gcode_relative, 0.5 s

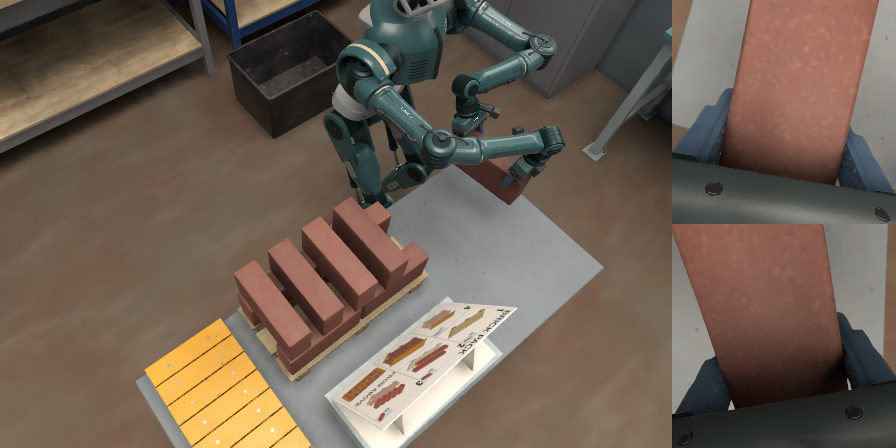R 523 -59 259, -20 1 -98, 7 100 0, 67. L 371 -48 261, 42 -3 -91, -7 -100 0, 67. Base. Camera 694 -1136 1536, -31 40 -86, 75 66 4

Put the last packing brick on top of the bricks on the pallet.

T1 G91 G1 X1.4 Y-17.4 Z40.4 A-0.2 B-0.3 C-5.0 S57.0
T2 G91 G1 X4.0 Y-4.4 Z40.3 A-0.1 B-0.1 C-5.0 S57.3
